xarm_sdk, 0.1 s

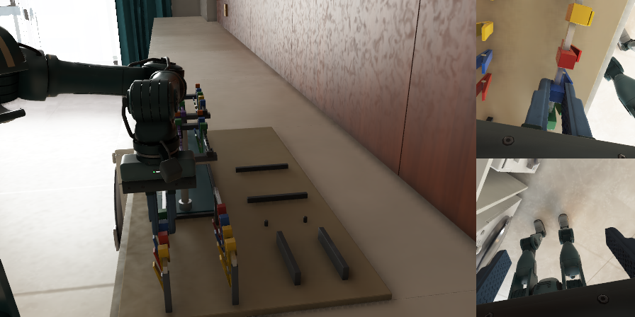R 395 -133 258, 0 0 -100, 0 -100 0, 110. L 394 277 100, 0 0 -100, -72 -70 0, 14. Base. Camera 878 -189 481, -54 75 -37, 82 58 -2
right.set_servo_cartesian([394.9, -133.1, 257.6, -180.0, 0.0, -0.1])
right.set_gripper_position(850)
left.set_servo_cartesian([393.8, 276.6, 99.9, 180.0, 0.4, -45.9])
left.set_gripper_position(104)
base.move(0.0, 0.0, 0.0)

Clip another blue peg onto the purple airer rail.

left.set_servo_cartesian([393.8, 276.6, 112.9, 180.0, 0.3, -45.9])
left.set_gripper_position(0)
base.move(0.1, 0.0, 0.0)
